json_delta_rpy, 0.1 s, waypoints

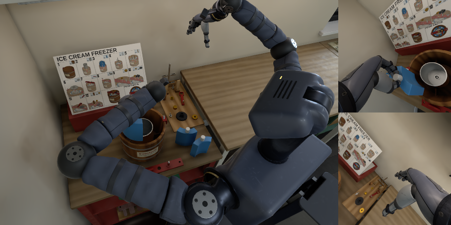R 585 -223 533, 0 0 -100, 100 0 0, 96, tips 15 -12 123, 21 106 124, 4 106 125, -13 107 122, -28 104 102. L 514 171 348, -4 14 -99, -92 -38 -2, 14, tips 15 -32 124, 24 -62 125, 6 -60 125, -10 -43 56, -22 -42 51. Base. Camera 11 409 1063, 47 -41 -78, -60 -80 6

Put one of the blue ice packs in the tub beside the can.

{"right": {"position": {"x": -0.8, "y": 1.1, "z": -0.1}}, "left": {"position": {"x": -0.2, "y": 0.2, "z": -19.9}, "grip": 0.00, "thumb": {"thumb_x": 0.8, "thumb_y": -14.5, "thumb_z": -4.8}, "index": {"index_x": -0.7, "index_y": 6.9, "index_z": -2.2}, "middle": {"middle_x": -0.3, "middle_y": 7.8, "middle_z": -3.7}, "ring": {"ring_x": -0.9, "ring_y": 0.2, "ring_z": 0.1}, "little": {"little_x": 0.3, "little_y": 0.0, "little_z": 0.0}}}
